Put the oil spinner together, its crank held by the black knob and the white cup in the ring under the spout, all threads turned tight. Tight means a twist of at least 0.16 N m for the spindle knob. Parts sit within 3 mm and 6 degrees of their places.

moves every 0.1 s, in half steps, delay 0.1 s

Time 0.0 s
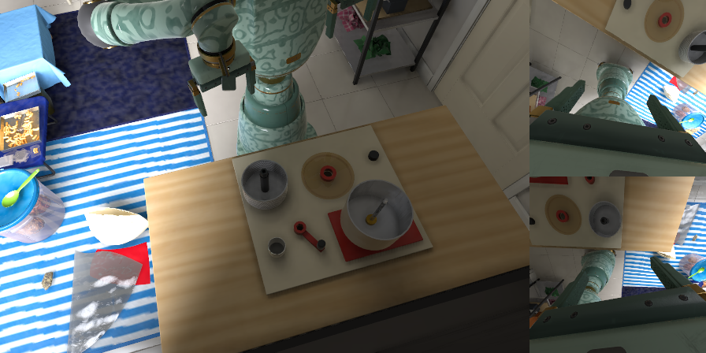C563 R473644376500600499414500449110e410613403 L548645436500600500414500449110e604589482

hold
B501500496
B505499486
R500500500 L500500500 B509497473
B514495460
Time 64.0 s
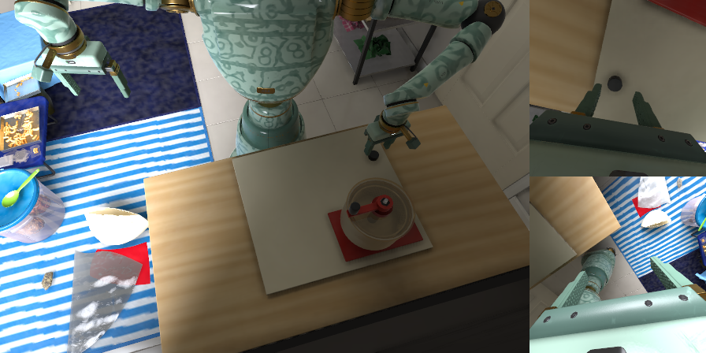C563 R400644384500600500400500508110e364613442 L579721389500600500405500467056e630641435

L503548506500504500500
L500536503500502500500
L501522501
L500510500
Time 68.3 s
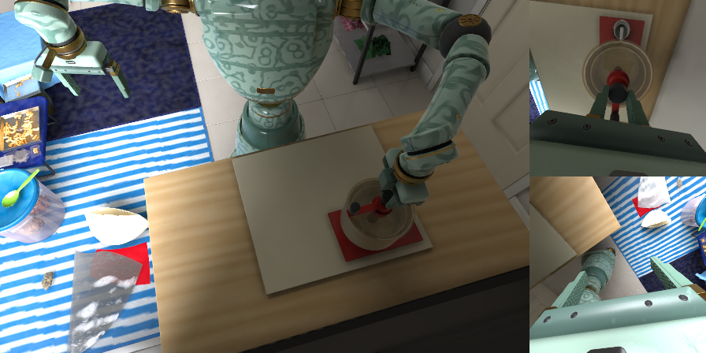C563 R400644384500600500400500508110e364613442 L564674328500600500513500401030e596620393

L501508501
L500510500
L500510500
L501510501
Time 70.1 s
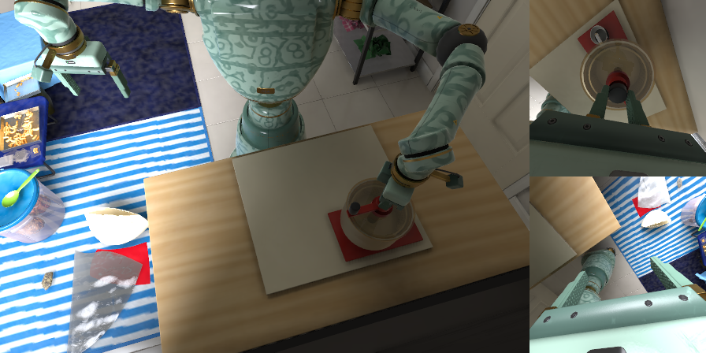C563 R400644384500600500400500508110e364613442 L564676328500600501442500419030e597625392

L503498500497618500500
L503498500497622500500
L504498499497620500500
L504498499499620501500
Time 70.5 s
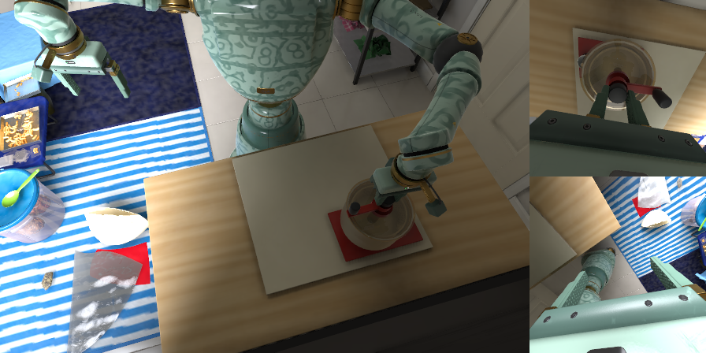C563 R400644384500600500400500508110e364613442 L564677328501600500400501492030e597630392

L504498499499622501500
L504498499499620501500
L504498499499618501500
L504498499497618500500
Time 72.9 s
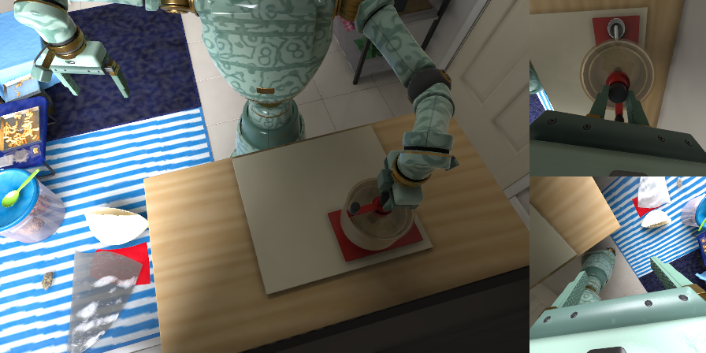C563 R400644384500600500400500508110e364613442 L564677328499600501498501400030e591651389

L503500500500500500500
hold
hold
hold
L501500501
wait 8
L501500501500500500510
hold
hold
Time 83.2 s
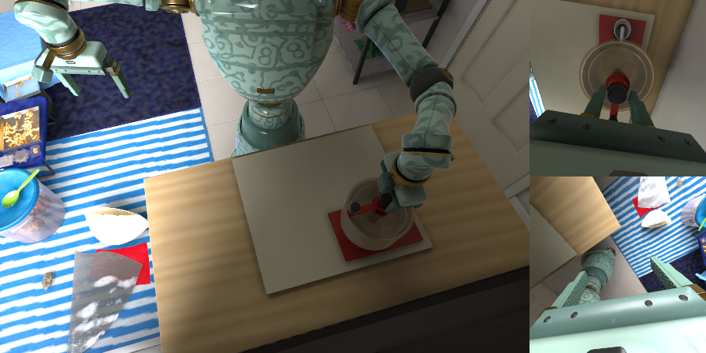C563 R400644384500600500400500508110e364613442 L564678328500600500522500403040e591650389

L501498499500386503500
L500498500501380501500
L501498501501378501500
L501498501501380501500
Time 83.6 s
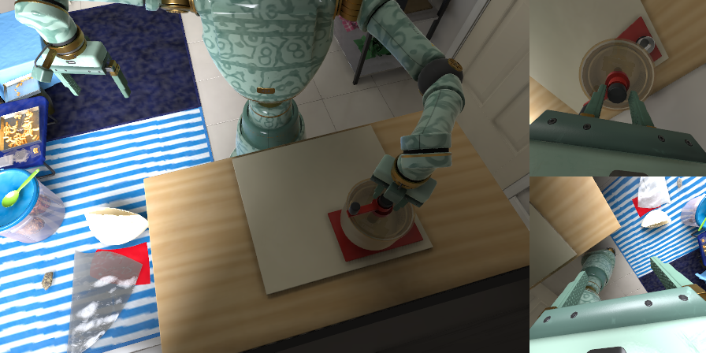C563 R400644384500600500400500508110e364613442 L564678328500600500587500450040e594645390

L501498501501378501500
L501498501500380500500
L501498501500380500500
L501500501501378501500
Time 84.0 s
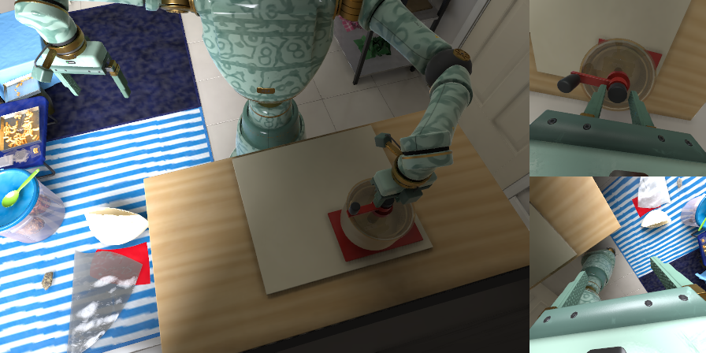C563 R400644384500600500400500508110e364613442 L564678328500600500593500536040e597639391

L501500501501378501500
L500498503501380501500
L500498503501380501500
L500498503501380501500
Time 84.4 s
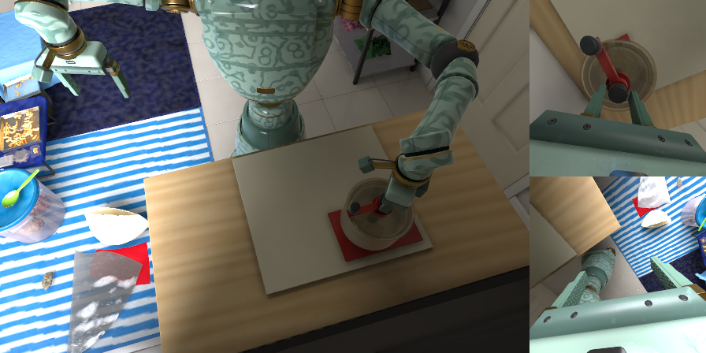C563 R400644384500600500400500508110e364613442 L565677328500600500530500595040e598634392

L500498503503378500500
L500498503503378500500
L499498501500378500500
L499500501500378500500
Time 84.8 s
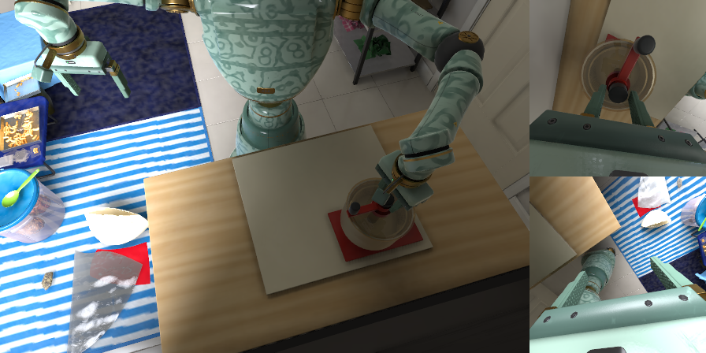C563 R400644384500600500400500508110e364613442 L565677328500600500445500583040e598629392

L500500503501380501500
L499498501501378501500
L499498501501380501500
L499498501501380501500
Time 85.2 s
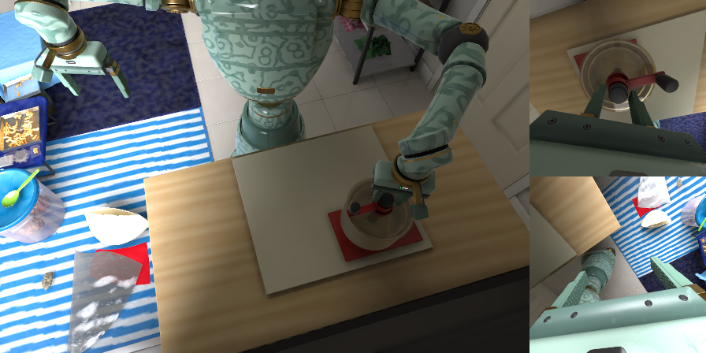C563 R400644384500600500400500508110e364613442 L564677328500600500401500510040e598624393

L500500500501378499500
L500500500501380499500
L500498500501380501500
L499498501501378501500
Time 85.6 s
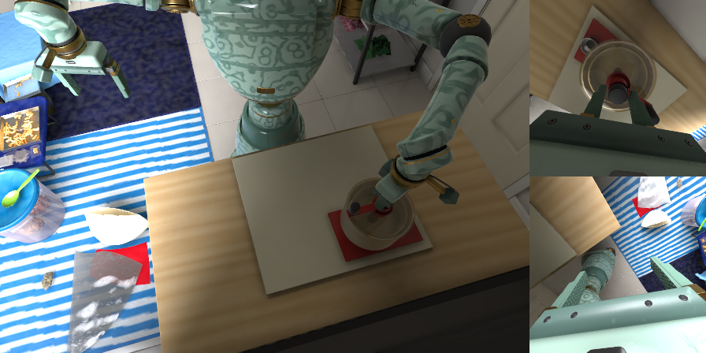C563 R400644384500600500400500508110e364613442 L564677328500600500430500429040e596620393

L499498501500382500500
L500498500500406500500
L501498501500436500484
L501500501500468500500
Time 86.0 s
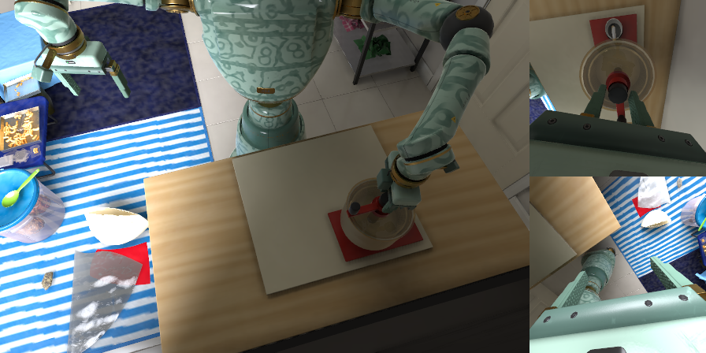C563 R400644384500600500400500508110e364613442 L564677328500600500493500400040e595615394

hold
hold
hold
L501500501500500500493
L501500501500500500504
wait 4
L500500503500534500500e500500500
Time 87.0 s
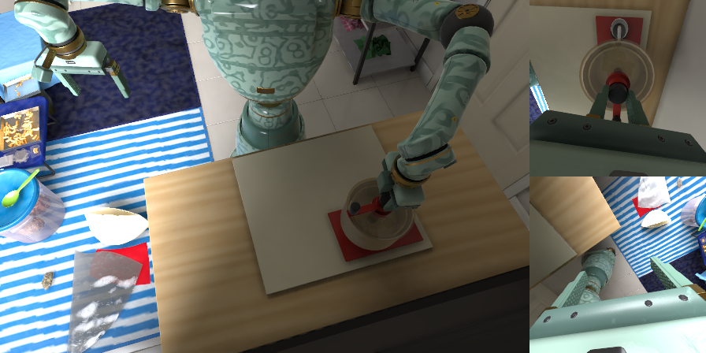C563 R400644384500600500400500508110e364613442 L564677328500600500507500400031e595614394

L500500503500570500500
L500500503500594500500
L500500503500608500500
L500500503499616501500
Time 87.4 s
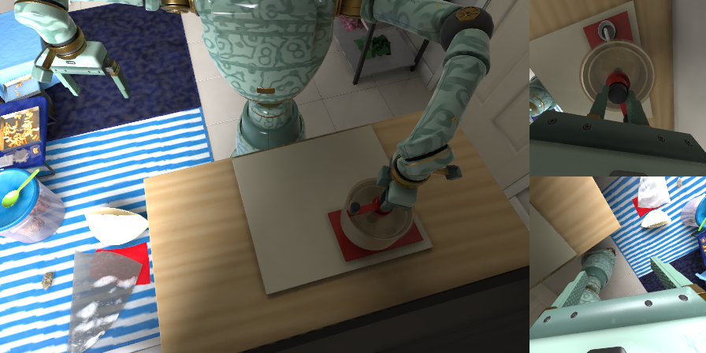C563 R400644384500600500400500508110e364613442 L564677328500600500466500406031e595616393

L500500503499616501500
L500500503497618500500
L501500501499618501500
L503498503499618501500
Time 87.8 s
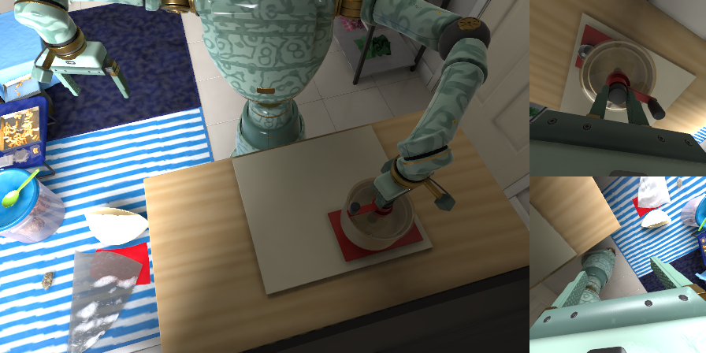C563 R400644384500600500400500508110e364613442 L564677328501600500407501463031e597622393

L503498503499616501500
L501498501499618501500e503520497
L501498501499616501500
L501498501499614501500
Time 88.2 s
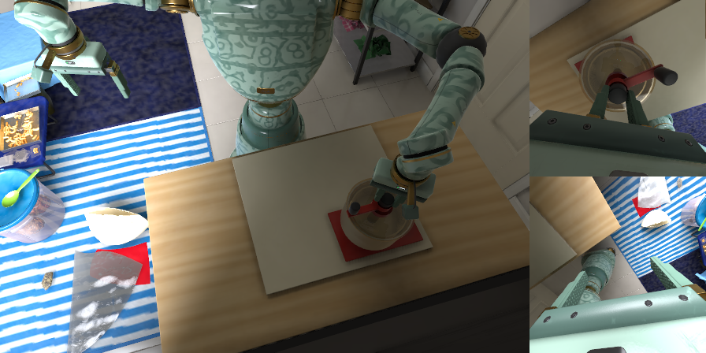C563 R400644384500600500400500508110e364613442 L564677328500600500412500547031e598627393

L503498500500616500500
L503498500499616499500
L503498500497616500500
L503498500497616500500
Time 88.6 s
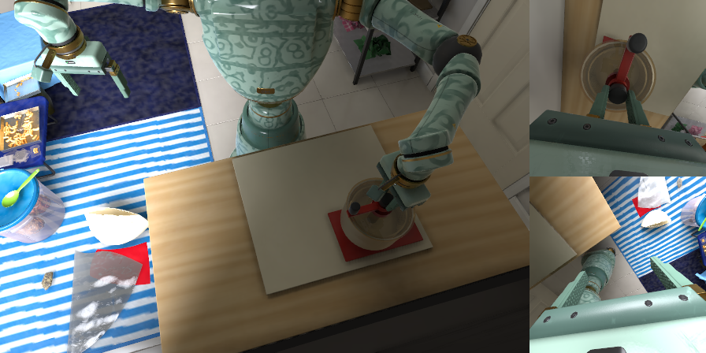C563 R400644384500600500400500508110e364613442 L564678328500600500477500597031e598632392

L503498500497618500500
L501498499497618500500
L501498499497614500500
L501498499497616500500
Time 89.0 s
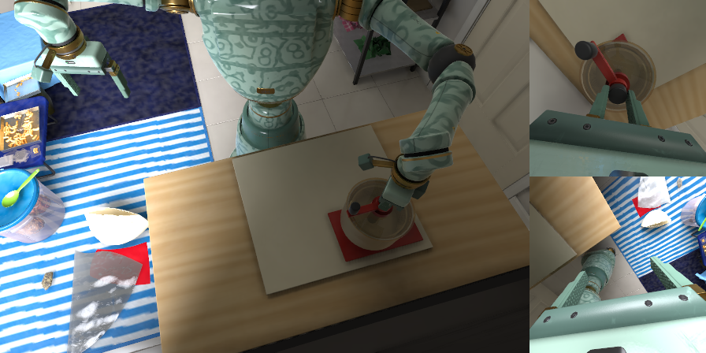C563 R400644384500600500400500508110e364613442 L564678328500600501558499582031e597637391

L501498499496616501500e500520503
L501498499496616501500
L501498499496616501500
L501498499497614500500
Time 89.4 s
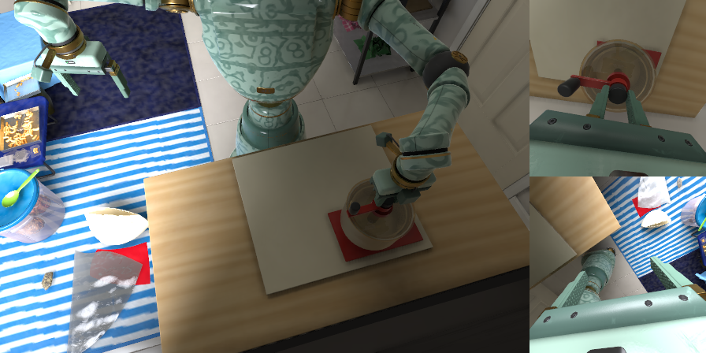C563 R400644384500600500400500508110e364613442 L564678328500600501600499509031e596641391

L501498499497616500500
L500498500497616500500
L500498500499616499500
L500498500499614499500
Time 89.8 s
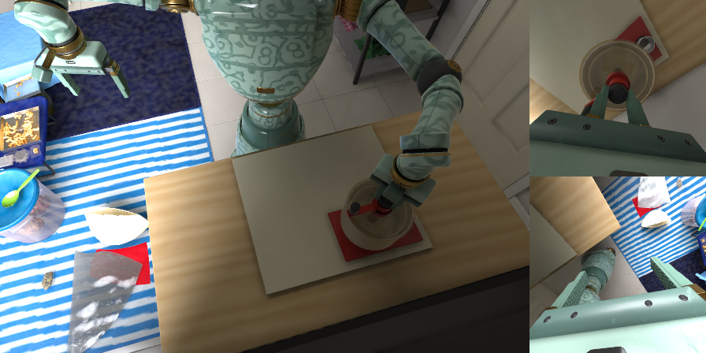C563 R400644384500600500400500508110e364613442 L564678328500600500573500431031e594646390

L500498500497608500500
L500498500497570500500
L500498500497526500500
hold
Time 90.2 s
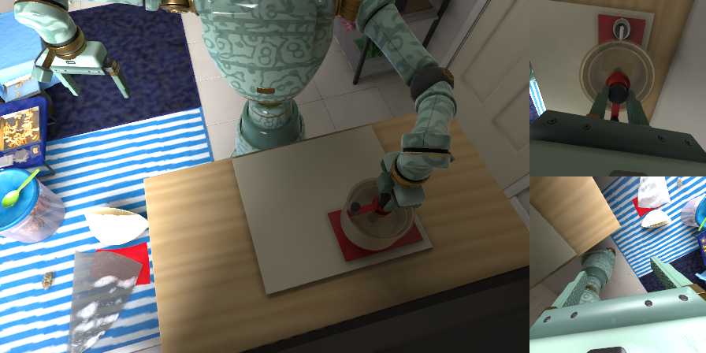C563 R400644384500600500400500508110e364613442 L564678328500600501510501401031e592650389

hold
L500498500497500500510
hold
hold
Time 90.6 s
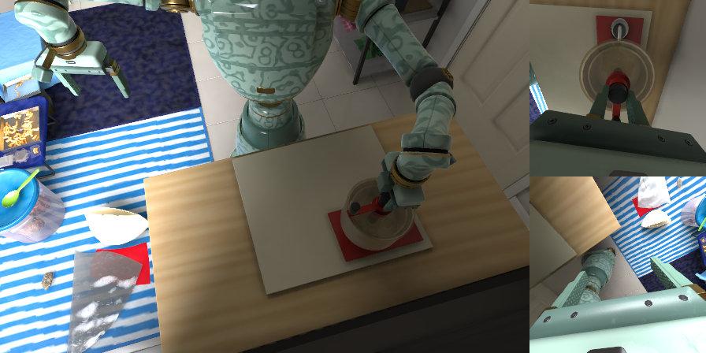C563 R400644384500600500400500508110e364613442 L564678328500600501508501400039e591650389

hold
L500498500500494500500
L500500500500460500500
L500500500500424500500
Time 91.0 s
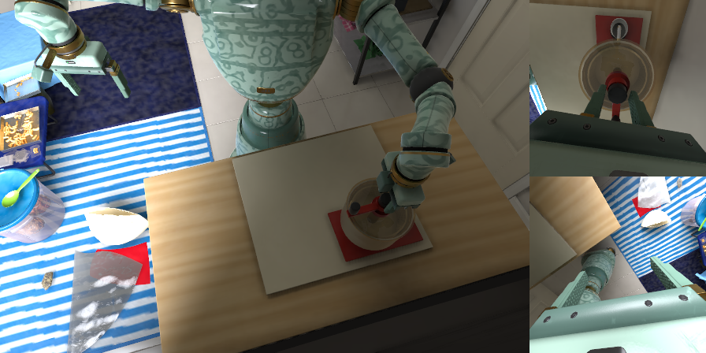C563 R400644384500600500400500508110e364613442 L564678328500600500510500400041e592650390

L501500501501398501500
L501498501501384501500
L501498501501380501500e510478502
L500498500501380501500
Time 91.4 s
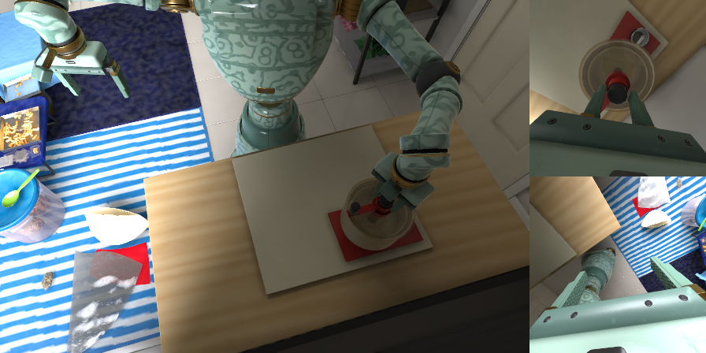C563 R400644384500600500400500508110e364613442 L564678328500600500571500429041e594645390

L500500500501380501500
L501498501500380500500
L503498503500378500500
L501498501501380501500
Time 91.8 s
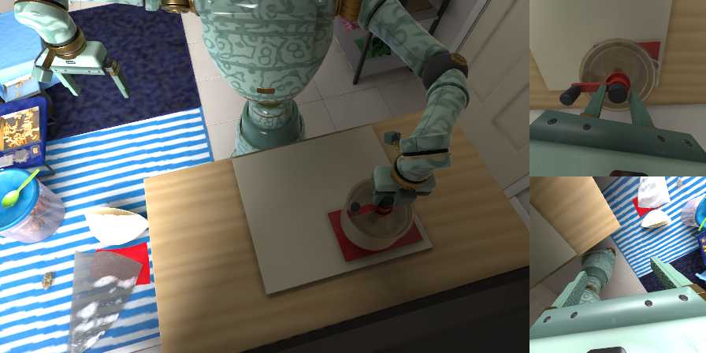C563 R400644384500600500400500508110e364613442 L564678328500600500599500510041e596641391

L501498501501380501500
L501498501501378501500
L500498503500378500500
L500498503500378500500
